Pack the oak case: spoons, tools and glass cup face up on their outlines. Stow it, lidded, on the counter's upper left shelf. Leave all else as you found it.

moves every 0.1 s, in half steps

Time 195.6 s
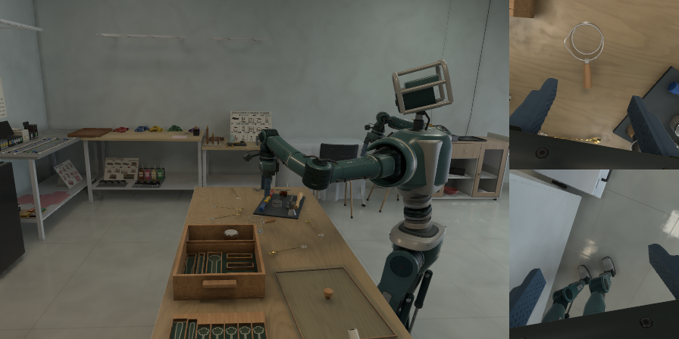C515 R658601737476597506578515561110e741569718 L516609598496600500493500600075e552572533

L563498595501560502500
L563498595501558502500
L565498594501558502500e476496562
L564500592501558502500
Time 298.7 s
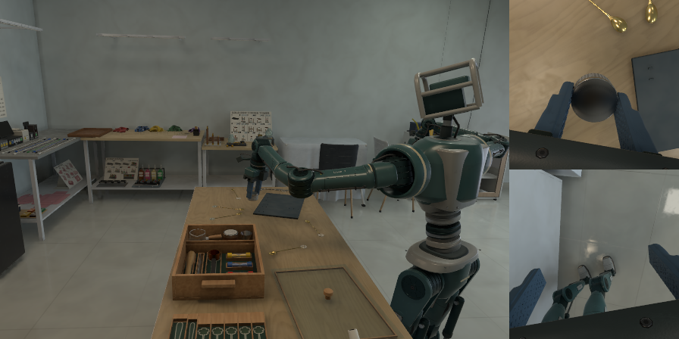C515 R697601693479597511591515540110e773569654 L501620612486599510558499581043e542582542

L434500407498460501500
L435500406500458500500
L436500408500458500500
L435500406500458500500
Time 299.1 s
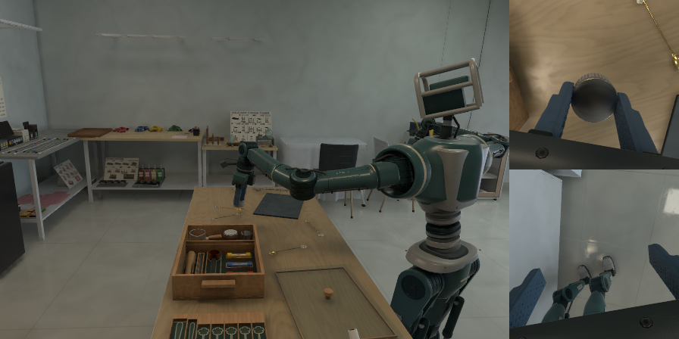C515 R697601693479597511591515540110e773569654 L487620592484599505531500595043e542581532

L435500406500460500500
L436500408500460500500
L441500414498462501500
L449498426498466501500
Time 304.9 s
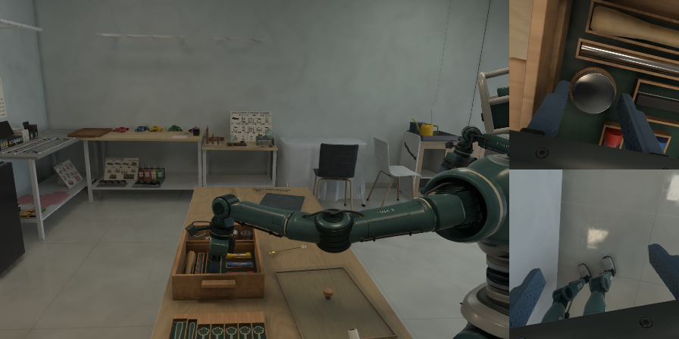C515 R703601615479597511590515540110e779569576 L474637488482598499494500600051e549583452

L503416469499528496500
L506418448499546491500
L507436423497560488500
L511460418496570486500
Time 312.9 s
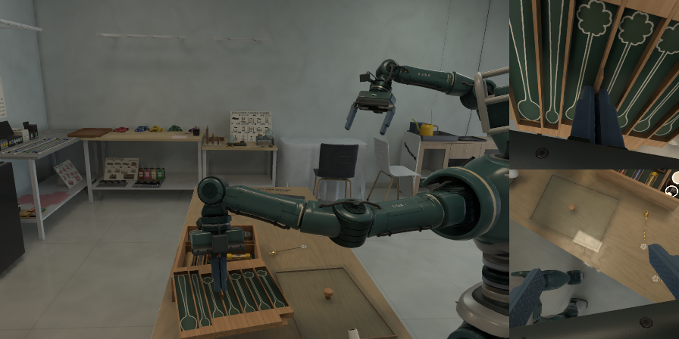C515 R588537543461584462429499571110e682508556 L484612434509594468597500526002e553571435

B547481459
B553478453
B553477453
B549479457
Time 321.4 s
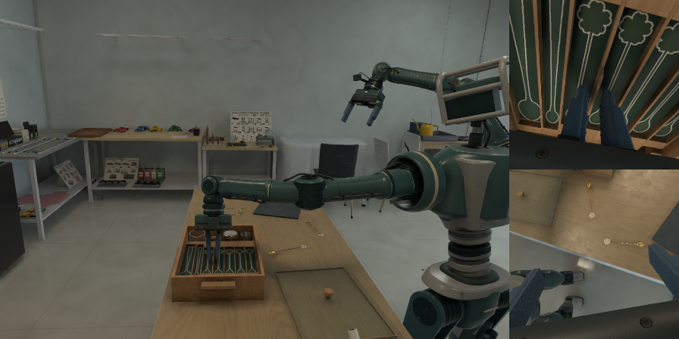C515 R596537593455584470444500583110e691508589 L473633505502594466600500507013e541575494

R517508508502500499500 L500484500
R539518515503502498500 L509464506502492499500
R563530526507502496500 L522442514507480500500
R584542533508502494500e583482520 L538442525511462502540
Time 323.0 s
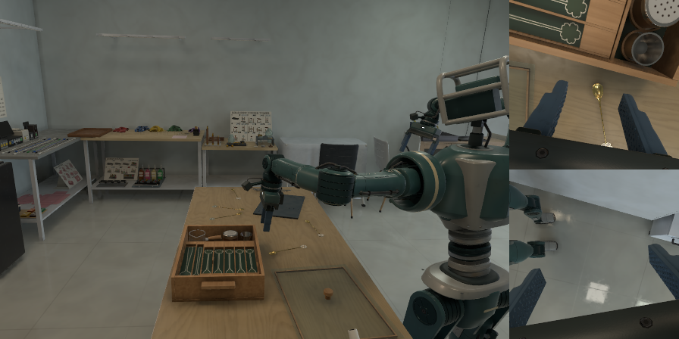C515 R669575622467594496449486585110e757523606 L515620537488599498483500599055e552562469

R599550540511502491500e578570498 L548500536497438517500
R599550540509502492500e576578495 L537500526498452511500
R599550540509504492500e572578486 L524500515497468507500
R600550539512504492500e568582479 L513500508498482504500
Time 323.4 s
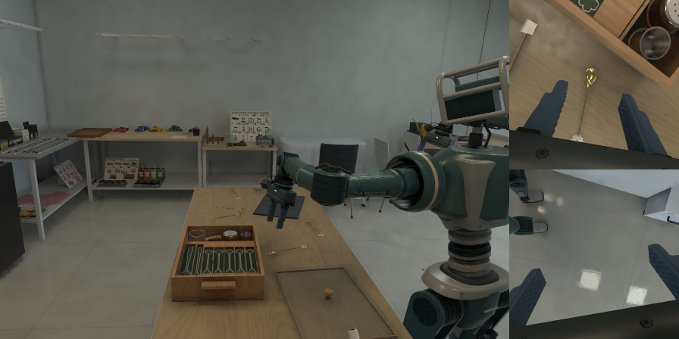C515 R690585631472596504451482585110e774540605 L521620542481598491454499589055e550564473

R600548539512502492500e562584473
R601550541509502492500
R601550541509504492500
R595548538509504492500
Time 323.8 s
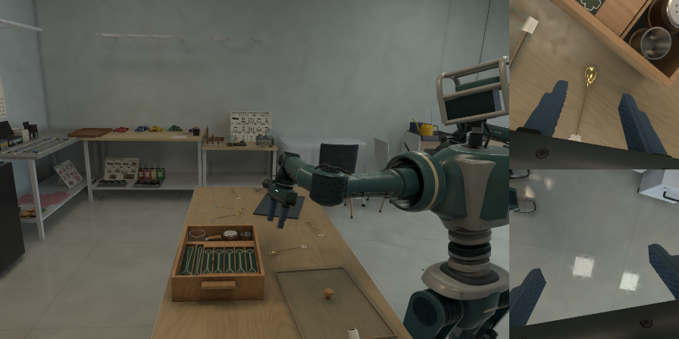C515 R711596639477597511452479585110e786557598 L522620542481598491453499588055e549564474

R588544535509502492500
R572534529507502493500
R550524522506502494500
R525512512
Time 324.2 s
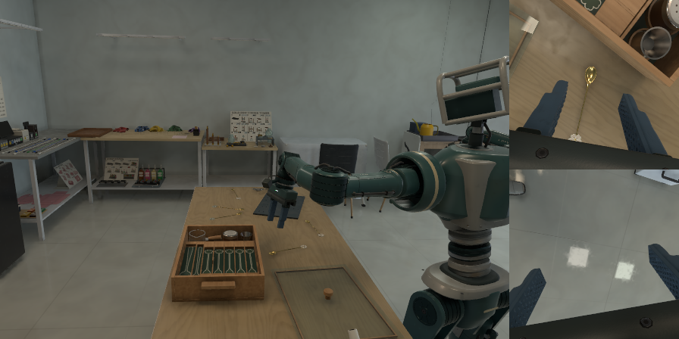C515 R725603645481597516452477585110e791568591 L522620542481598491453499588055e549564474

R509504503
hold
R500500500
hold
L504506502501500497464
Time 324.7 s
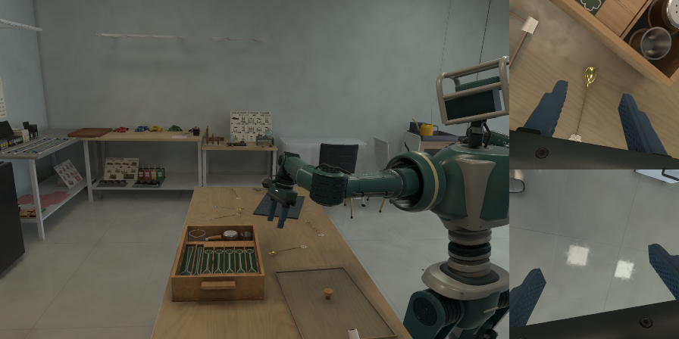C515 R725603645482597516452477585110e792569590 L522620542481598491453499588055e549564474

L508514504502500496500
L517530508504500492500
L525548512507500488500
L533562517509502484500
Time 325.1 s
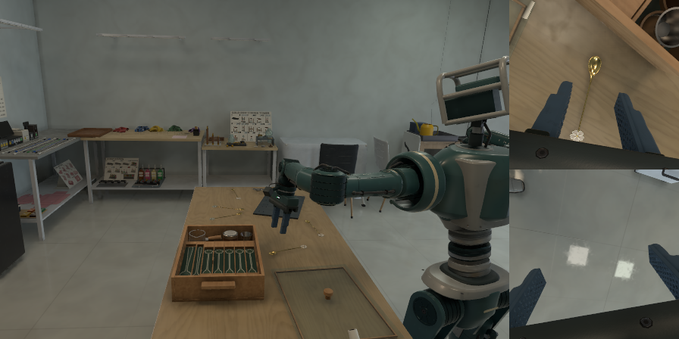C515 R725603645482597516452477585110e792568590 L526628544488599494453499588041e549564474

L537570519509502482500
L534570518508500483500
L527566516507500486500
L518556509506500491500
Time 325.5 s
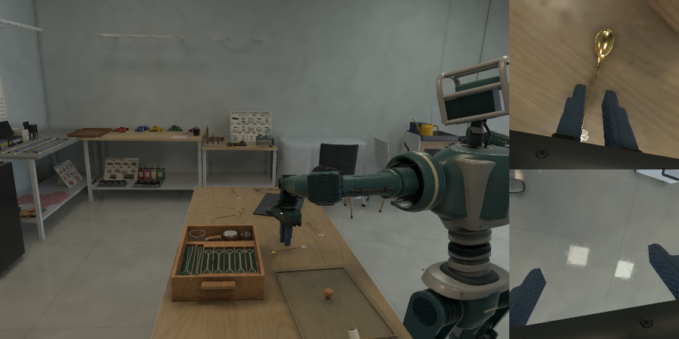C515 R725603645482597516452477585110e792568590 L532642548499600500453500588019e547565477

L509540503502500496500
L501526502
L498518501
L500510500
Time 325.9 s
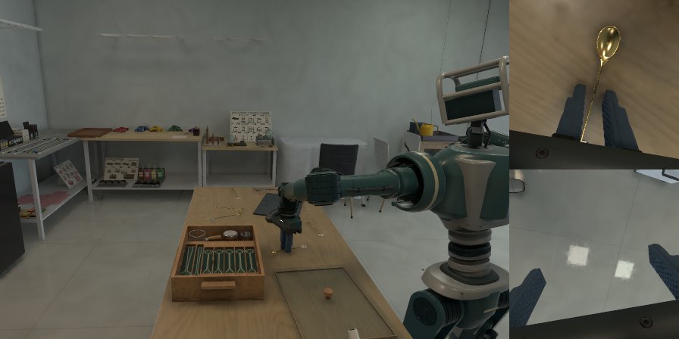C515 R725603645482597516452477585110e792568590 L533648548500600500453500588019e547567478

hold
hold
L500500500500500500481
hold
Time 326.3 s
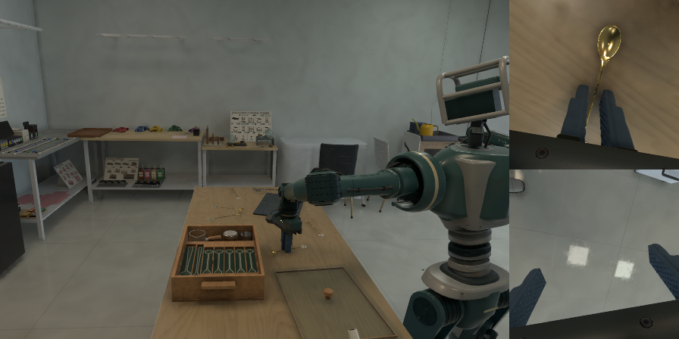C515 R725603645482597516452477585110e792568590 L533648548500600500453500588009e547567478

hold
hold
hold
hold
L500486500
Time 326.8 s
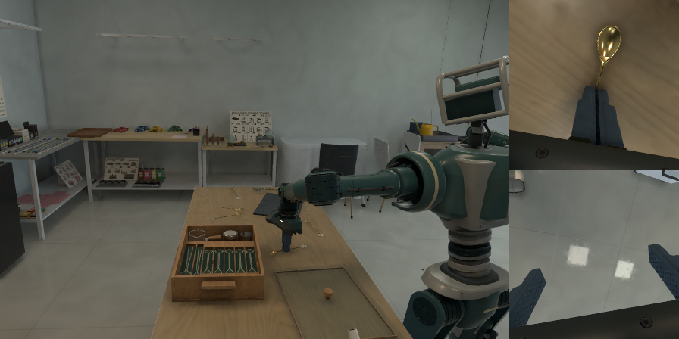C515 R725603645482597516452477585110e792568590 L533648548500600500453500588001e546567479

L500468500
L499440498
L499416498
L494398492500494500500e514494474
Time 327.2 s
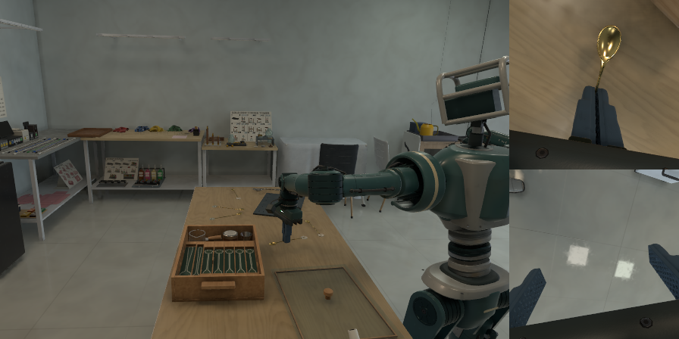C515 R725603645482597516452477585110e792568590 L533636548500600500453500588001e548565476

L488398479500484500500
L465422451500462500500
L445458424499442498500
L435488409501430497500
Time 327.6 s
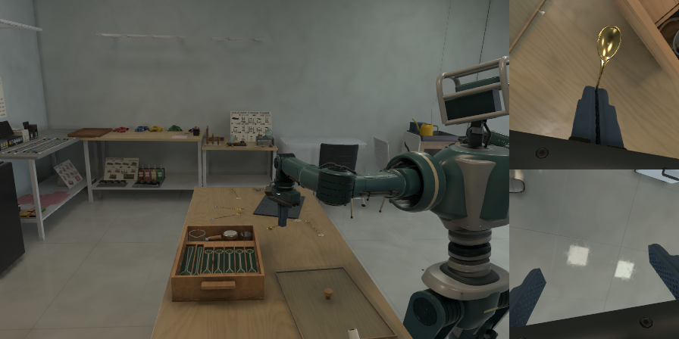C515 R725603645482597516452477585110e792569590 L526620538500600500433500574001e553562468

L432504406502424499500
L431508404500422500500e532486465
L432508406500426500500e522494476
L438508414500432500500e518496481
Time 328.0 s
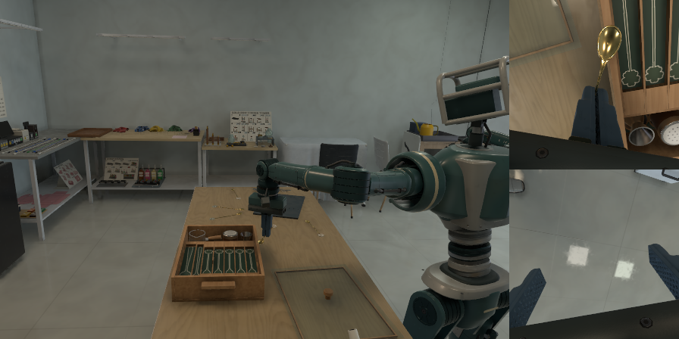C515 R725603645482597516452477585110e792568590 L512621519500600501404500528001e560558461

L445508424500440500500
L462506446498458501500
L476504468498474501500
L488500486
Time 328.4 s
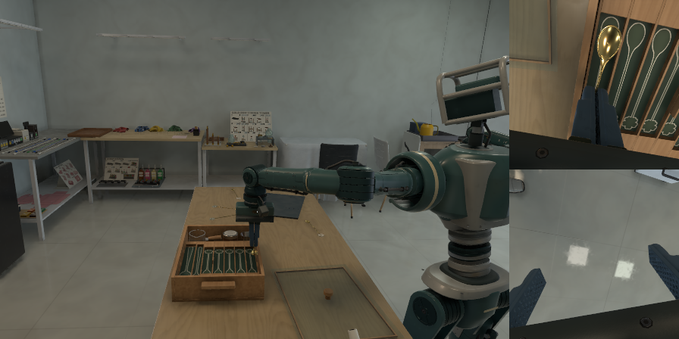C515 R725603645482597516452477585110e792568590 L503623507500600500400500495001e561557459

L497500495500496500500
hold
hold
L497508499
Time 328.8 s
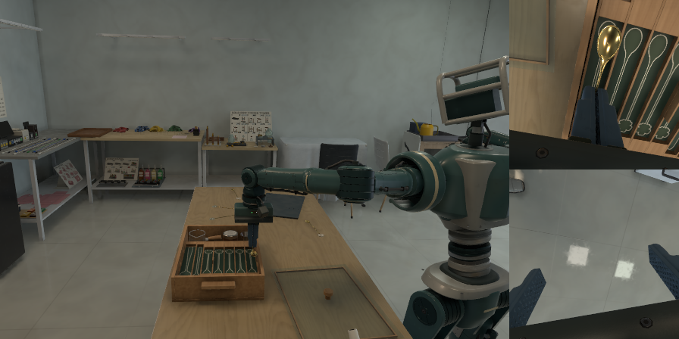C515 R725603645482597516452477585110e792568590 L503623506500600500400500493001e561557459

L494520499498502501500
L497538499
L498550501
L500546500
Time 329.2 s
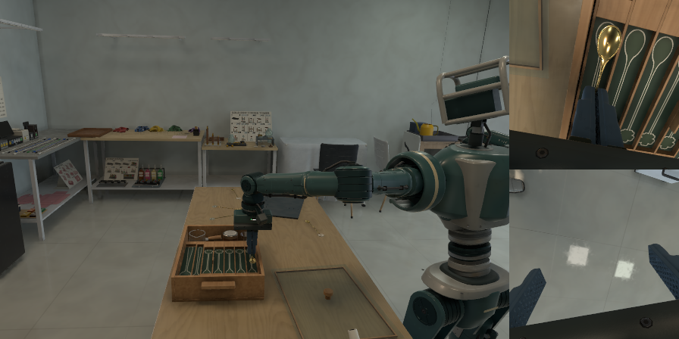C515 R725603645482597516452477585110e792568590 L502630506500600500400500493001e560558460

L500532500
L500514500
hold
hold
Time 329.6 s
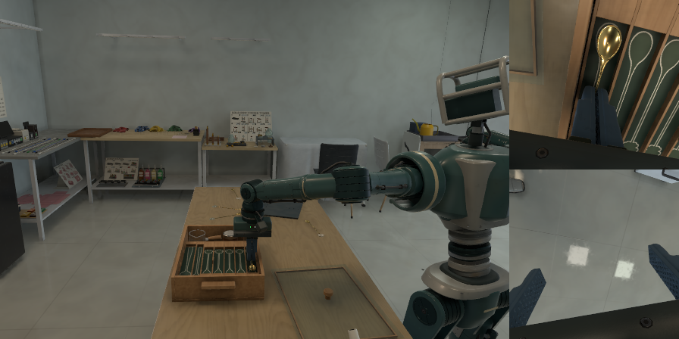C515 R725603645482597516452477585110e792568590 L502634506500600500400500493001e560558461

L500504500
L500510500
L498514501
L498512501499500498510
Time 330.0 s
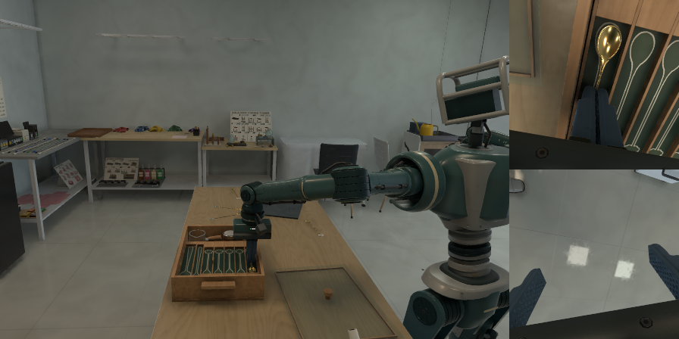C515 R725603645482597516452477585110e792568590 L502636506500600500400500493001e559558461

L500508500499500498508
hold
hold
L500498500
L500486500
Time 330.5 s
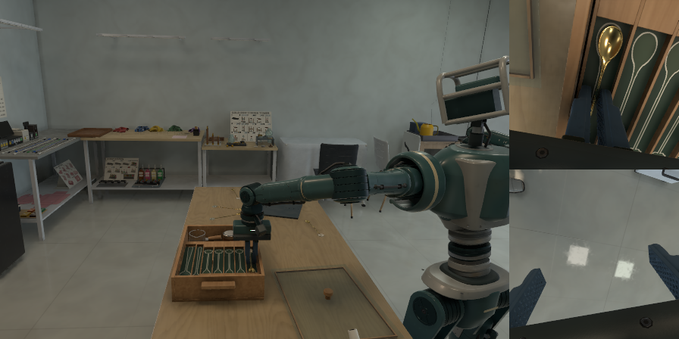C515 R725603645482597516452477585110e792568590 L502637506500600499400500493008e559559462

L500470500e506500494
L503444505500504500500e511500488
L511424517500514500500
L525430546498536501500
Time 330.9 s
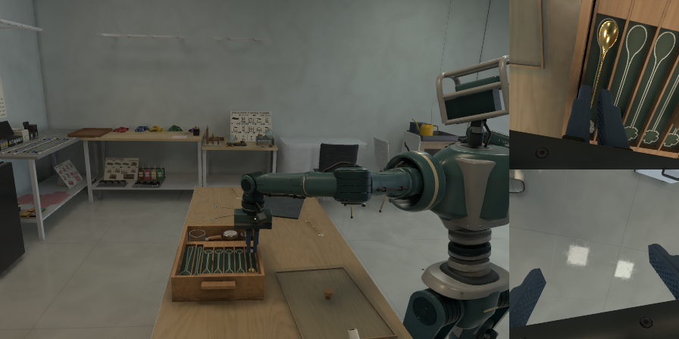C515 R725603645482597516452477585110e792568590 L503626507500600500400500498008e560558460

L541452573496560501540
L552478593494574502540
L554496596494578502540
L554502599494580502534e464522540
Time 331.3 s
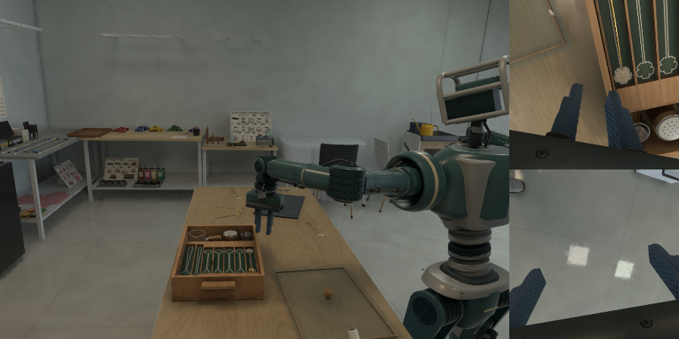C515 R725603645482597516452477585110e792568590 L513619524498600496411500545030e556559464

L554502599495582503500e462530547
L555502600498580504500
L554502599498578504500
L554502599496580505500
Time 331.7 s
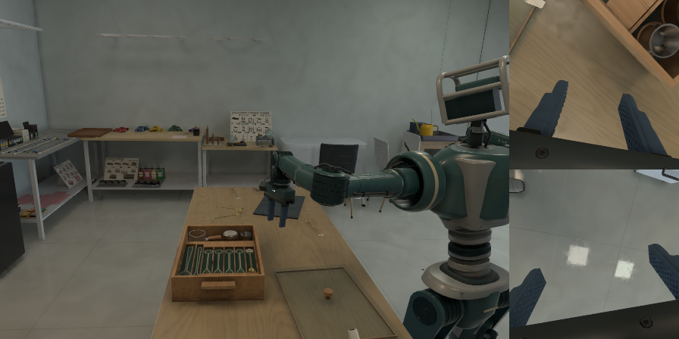C515 R725603645482597516452477585110e792568590 L524620545493600496451500587055e548565475

L553502602499580506500
L553502602499580506500
L556502602501580504500
L555502600502578506500
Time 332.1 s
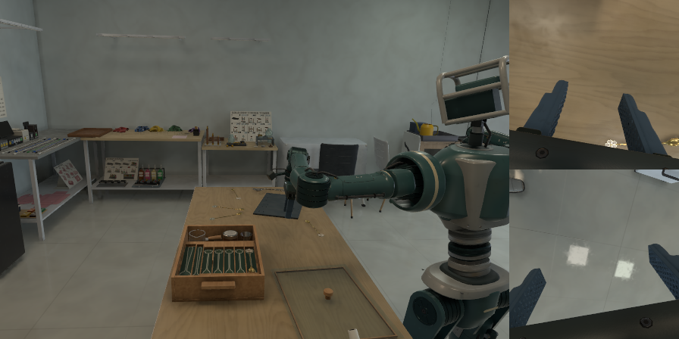C515 R725603645482597516452477585110e792568590 L535620567488599501508500600055e541572491

L556502602502580506500
L556502602503580505500
L556502602503580505500e494522585
L556502602503580505500
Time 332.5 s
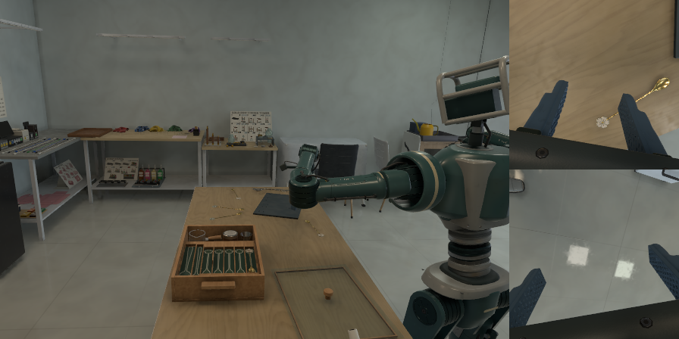C515 R725603645482597516452477585110e792568590 L547621588487599510562500579055e539579510

L556500599505578504500
L553502590506570501500
L543502575506560501500
L530500552504542502500
